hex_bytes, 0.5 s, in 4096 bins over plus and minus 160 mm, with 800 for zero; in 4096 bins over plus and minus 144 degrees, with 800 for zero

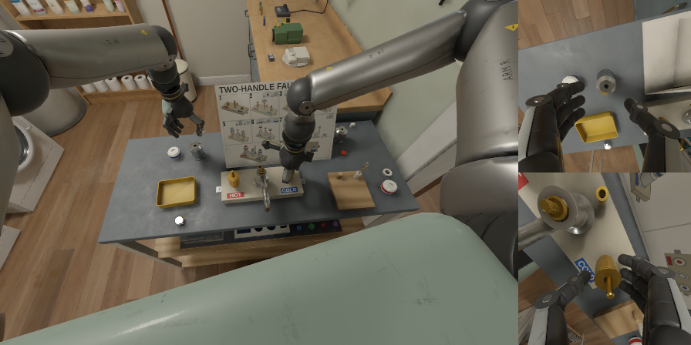R 101 587 364, 2 100 4, 31 -5 95, 42, tips 0 -30 145, 23 28 147, 0 30 147, -23 29 147. L -249 530 500, 0 100 1, 98 0 -18, 58, tips 0 39 145, 23 -37 146, 0 -37 147, -23 -37 146. Base. Head -16 58. Camera 672, 0 85 53, 100 0 0

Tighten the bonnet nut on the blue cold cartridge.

7FF7FE80180180678DCB78008937CC8007A87E48007957E88007A97E480080080080080080089E800800800800800800800800800800800800800800800800800
